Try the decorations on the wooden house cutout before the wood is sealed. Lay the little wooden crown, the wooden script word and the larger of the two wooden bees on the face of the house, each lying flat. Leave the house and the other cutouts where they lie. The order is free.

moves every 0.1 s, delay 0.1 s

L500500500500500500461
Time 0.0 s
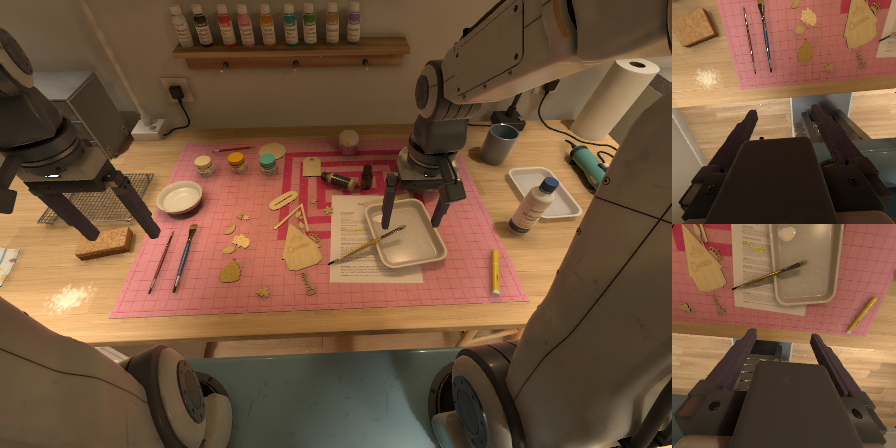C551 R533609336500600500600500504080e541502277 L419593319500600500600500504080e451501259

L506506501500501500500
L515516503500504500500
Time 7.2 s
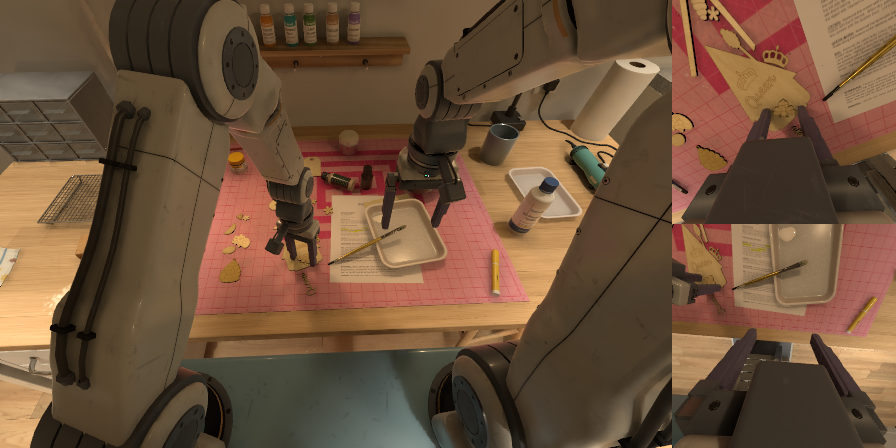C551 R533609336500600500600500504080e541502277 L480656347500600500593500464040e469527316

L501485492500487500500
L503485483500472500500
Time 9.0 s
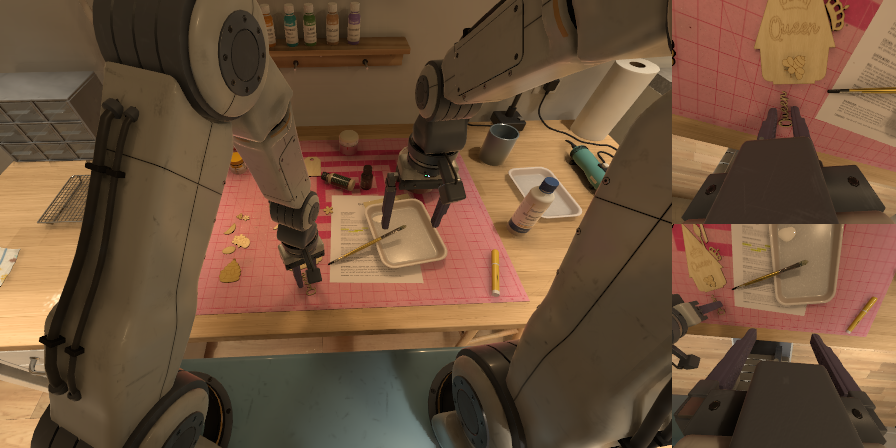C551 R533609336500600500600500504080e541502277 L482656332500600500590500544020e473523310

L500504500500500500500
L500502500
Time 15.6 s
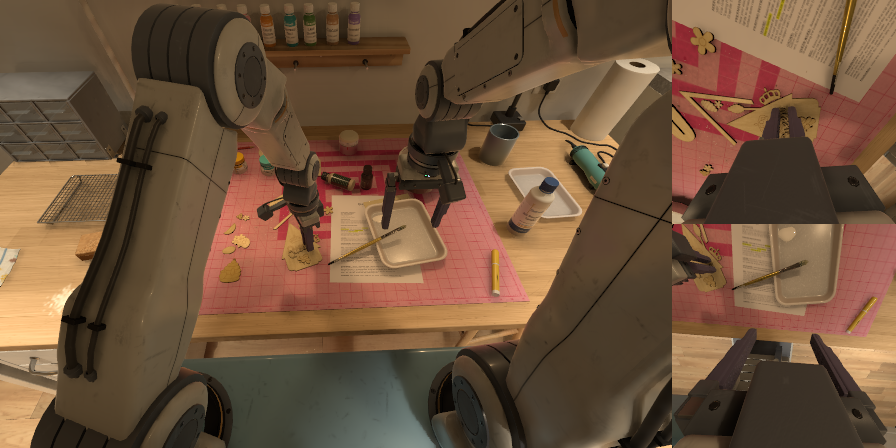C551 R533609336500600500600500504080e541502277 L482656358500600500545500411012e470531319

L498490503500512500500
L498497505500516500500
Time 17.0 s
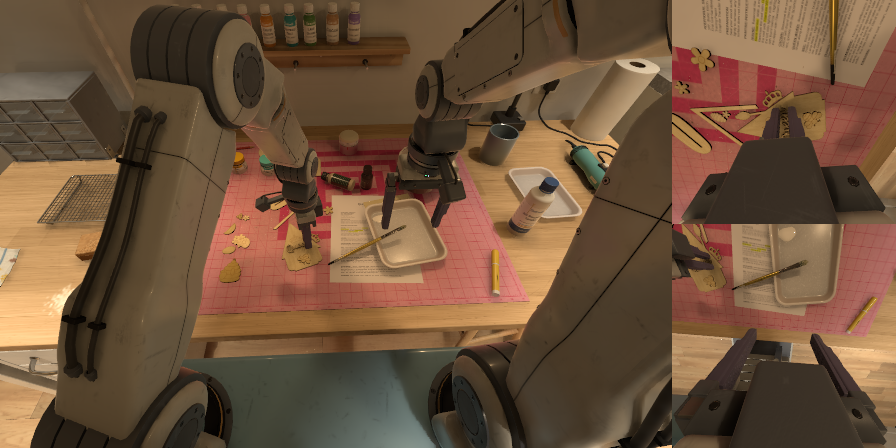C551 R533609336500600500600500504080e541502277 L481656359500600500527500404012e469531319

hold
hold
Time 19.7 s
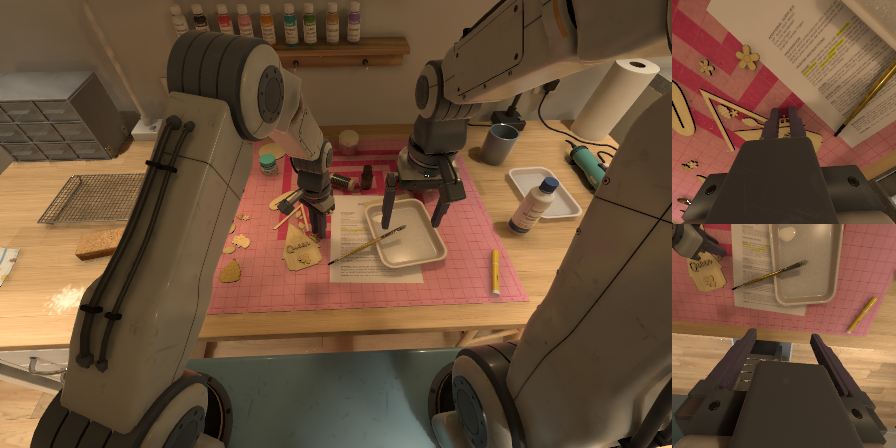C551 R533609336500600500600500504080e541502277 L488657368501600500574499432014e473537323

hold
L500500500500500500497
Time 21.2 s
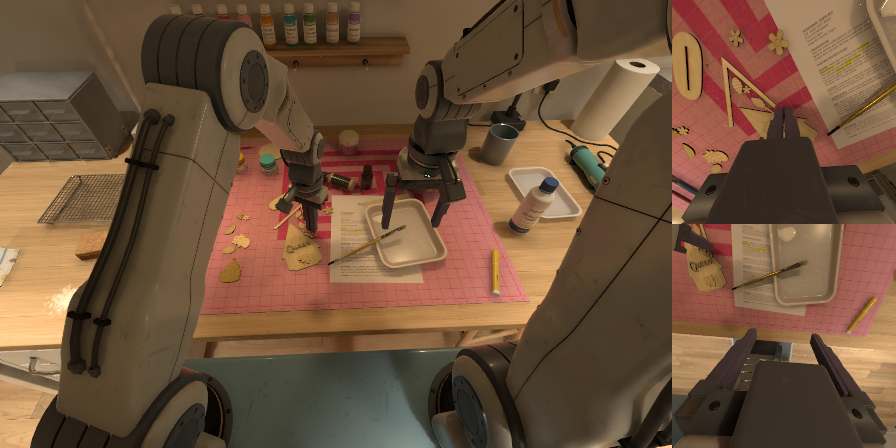C551 R533609336500600500600500504080e541502277 L482651368501600500596499472003e467532321

L471509499499444500500
L478510499500456500500
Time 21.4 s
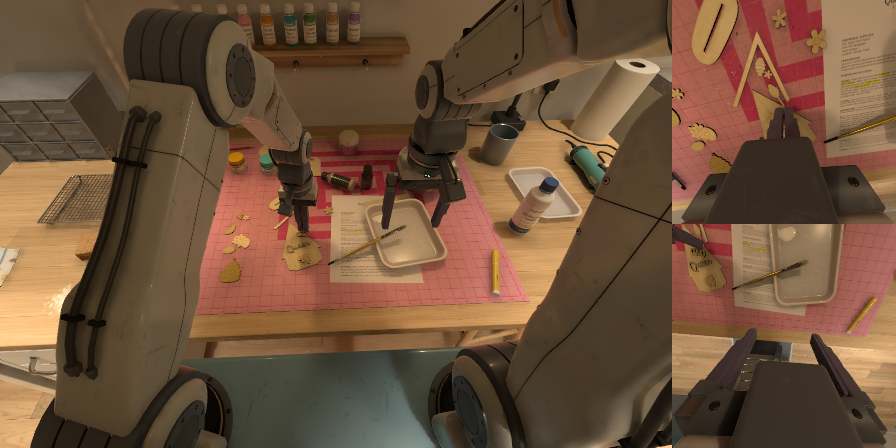C551 R533609336500600500600500504080e541502277 L478652368501600500600499498003e466532321

L487507499500473500500
hold
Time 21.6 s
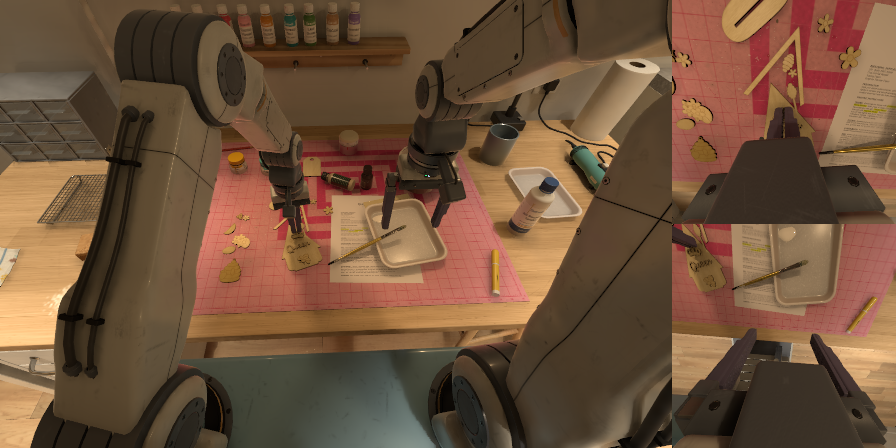C551 R533609336500600500600500504080e541502277 L473653368501600500597499525003e464533322

hold
hold
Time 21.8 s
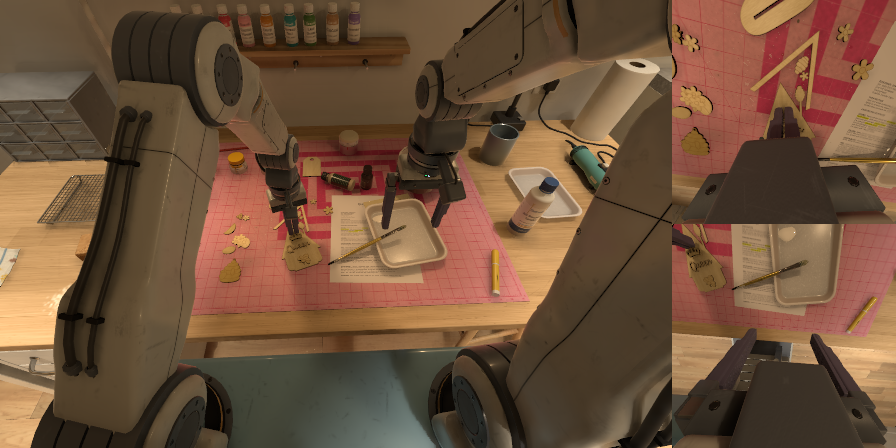C551 R533609336500600500600500504080e541502277 L472654367501600500593499536003e463533322

hold
L501503500
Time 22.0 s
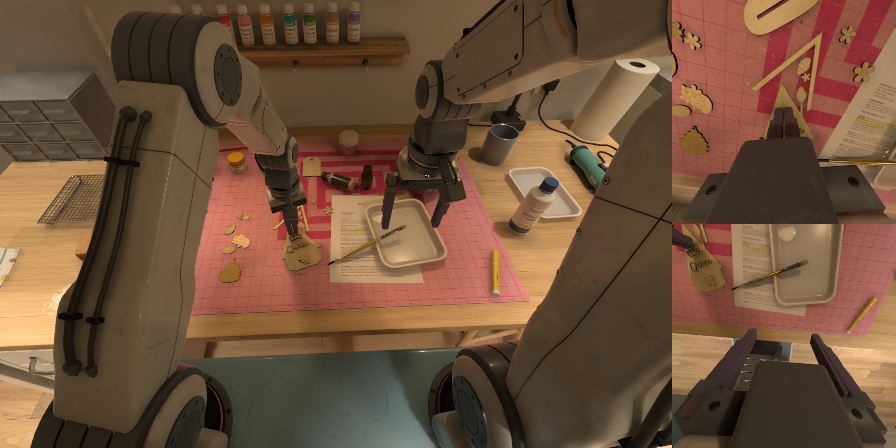C551 R533609336500600500600500504080e541502277 L472654367501600500593499537003e463533322

L501506499500500501500
L501507499
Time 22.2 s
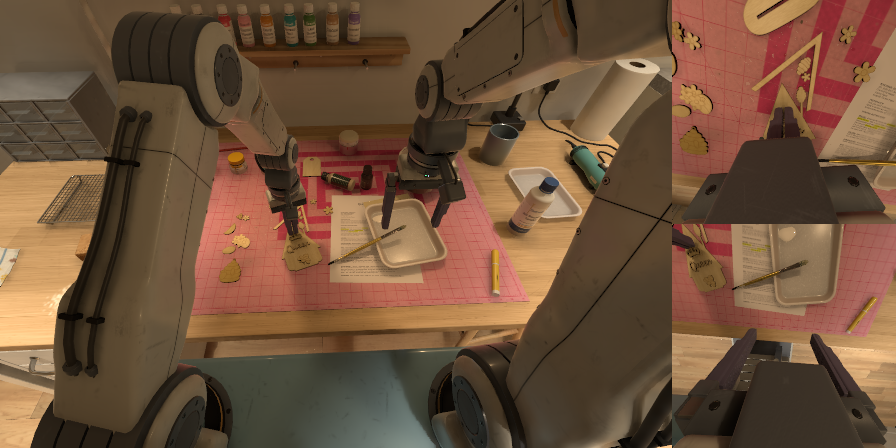C551 R533609336500600500600500504080e541502277 L472655367501600500593499537003e463533322

L501505500500500501511
hold
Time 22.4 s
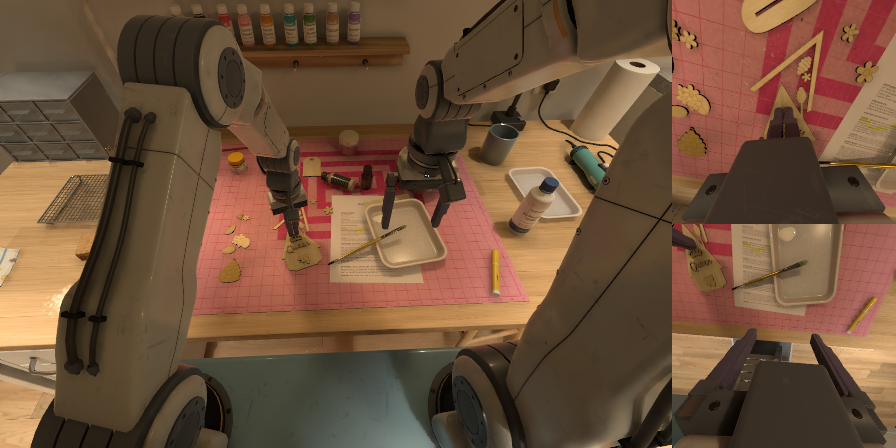C551 R533609336500600500600500504080e541502277 L472656367500600500593500537003e464534323

hold
hold
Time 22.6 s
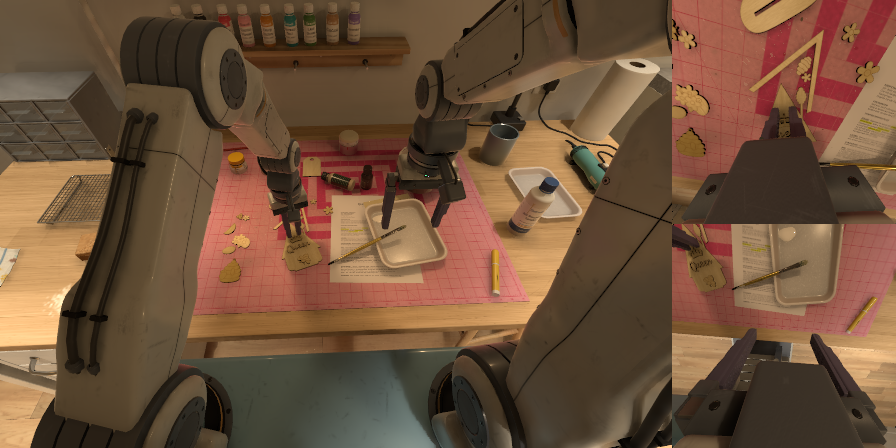C551 R533609336500600500600500504080e541502277 L472656367500600500593500537014e464534323

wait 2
L500493499
L500484499500500500540
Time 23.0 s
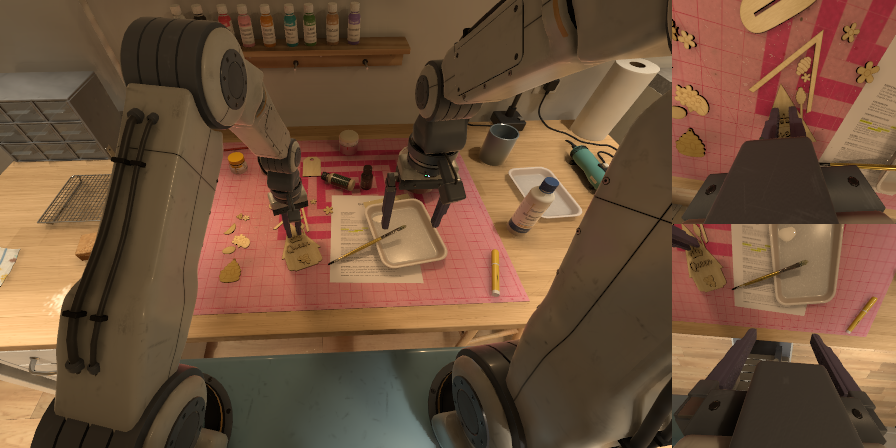C551 R533609336500600500600500504080e541502277 L472656367500600500593500537014e464534323

L499467496500500500540
L498452491500500500540
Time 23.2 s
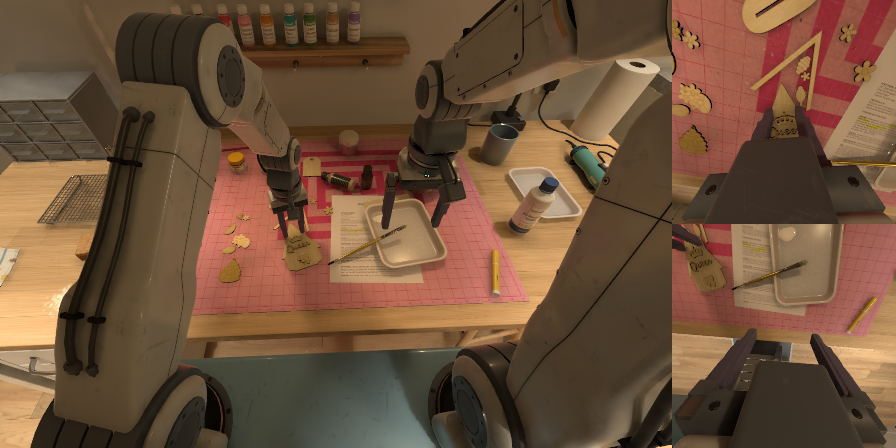C551 R533609336500600500600500504080e541502277 L472653367500600500593500537054e463532321

L496442481500500500527
L494440471
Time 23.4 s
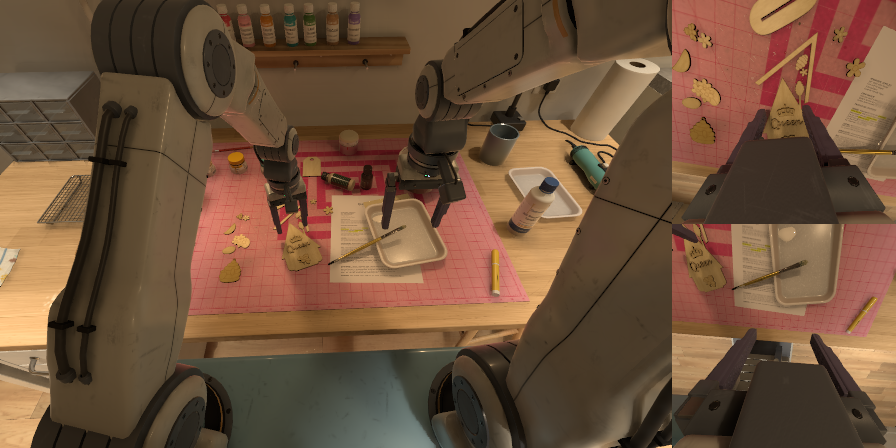C551 R533609336500600500600500504080e541502277 L472646366500600501593500536069e463529319

L493450464
L493463463
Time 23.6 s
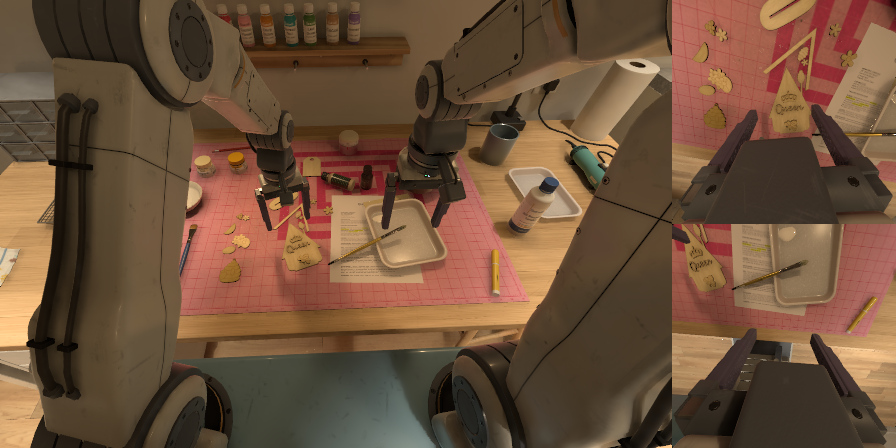C551 R533609336500600500600500504080e541502277 L471637361500600501593500537080e462522312

L495478473
hold
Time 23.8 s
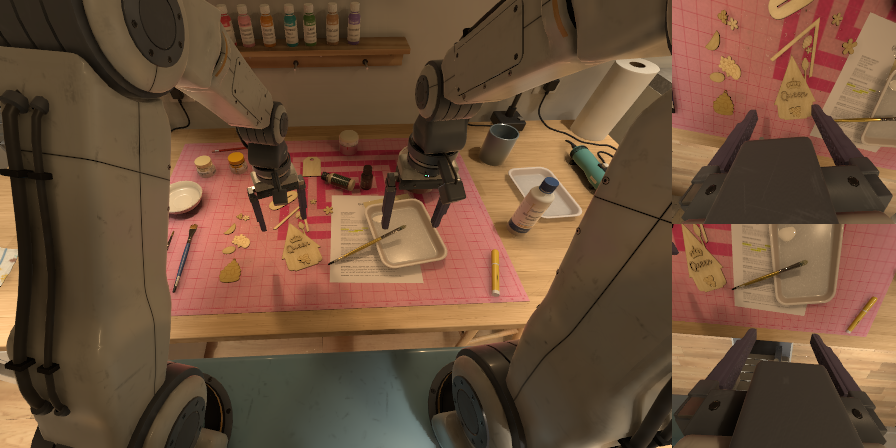C551 R533609336500600500600500504080e541502277 L470631356500600501593500537080e460516305

L499496494
hold
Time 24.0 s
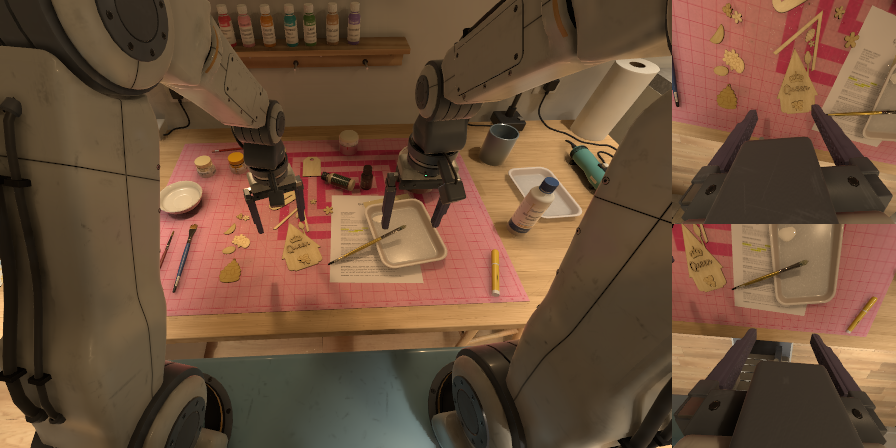C551 R533609336500600500600500504080e541502277 L469629353500600501593500537080e460514302

hold
hold
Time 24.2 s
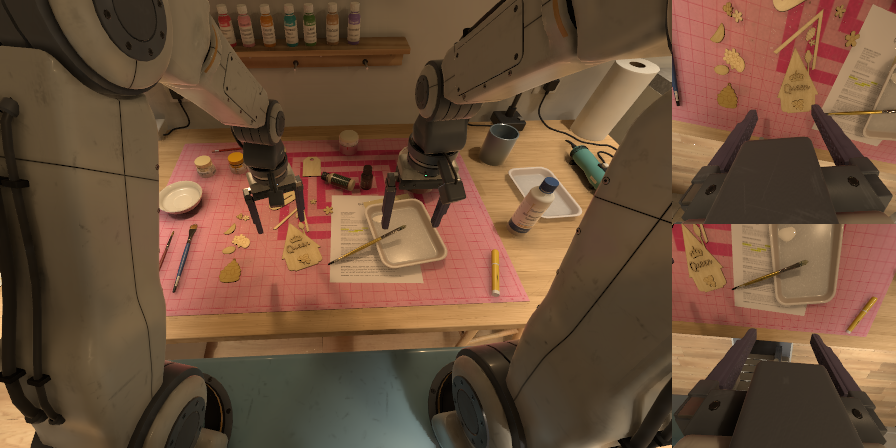C551 R533609336500600500600500504080e541502277 L469629353500600501593500537080e460514301

hold
hold
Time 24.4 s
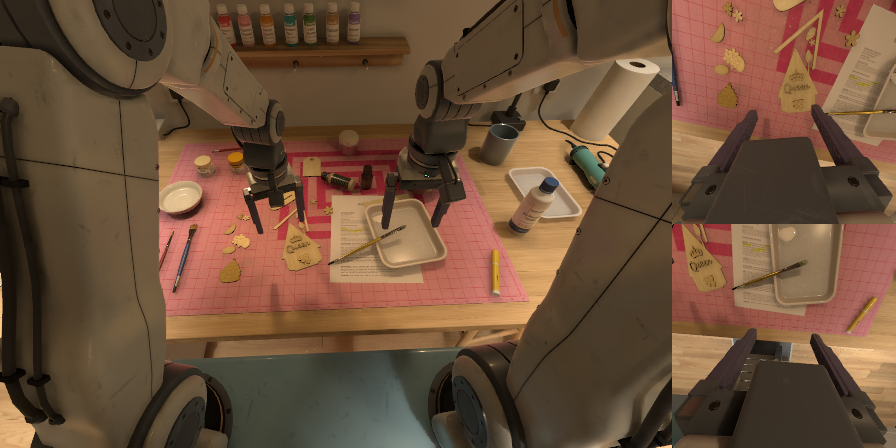C551 R533609336500600500600500504080e541502277 L469629353500600500593500537080e460514301

hold
hold
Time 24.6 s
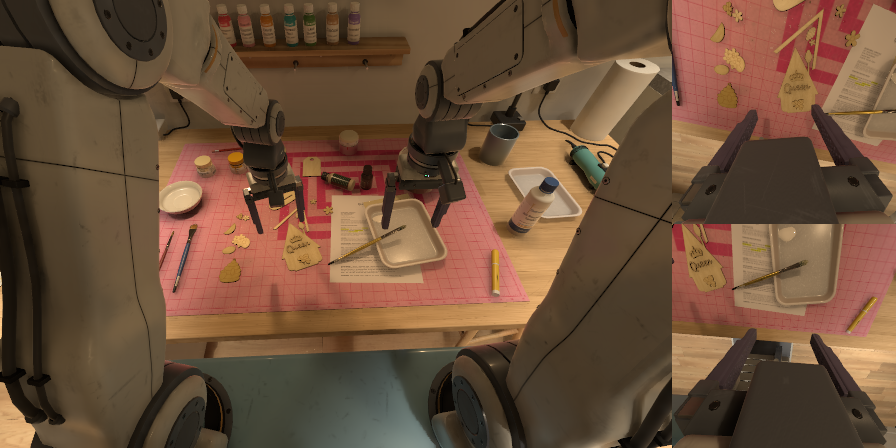C551 R533609336500600500600500504080e541502277 L469629353500600500593500537080e460514301

hold
hold
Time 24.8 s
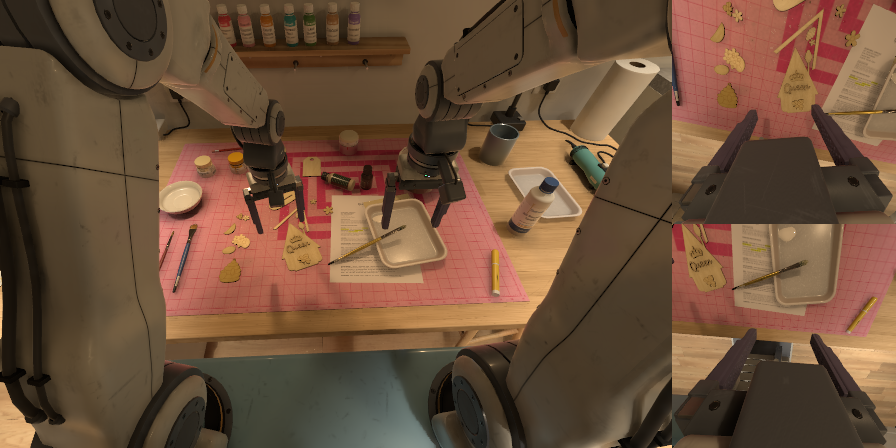C551 R533609336500600500600500504080e541502277 L469629353500600500593500537080e460514301

done
